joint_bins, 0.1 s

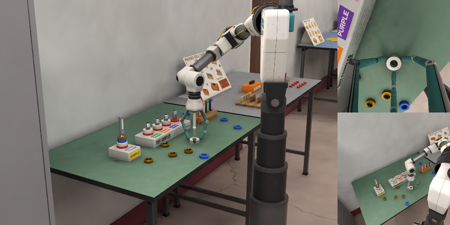R joints 48 66 -84 109 -119 65 75, 343 -282 20, 0 0 -100, -90 44 0, 56, tips 0 -34 199, 30 17 199, -30 17 199. Torso joints 473. Base. Camera 182 1844 795, 13 -95 -29, -99 -13 -2

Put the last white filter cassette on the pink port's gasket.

128 128 128 128 129 128 127 70 128 128 128 128 128 128 128 128 128 128 128 128 128
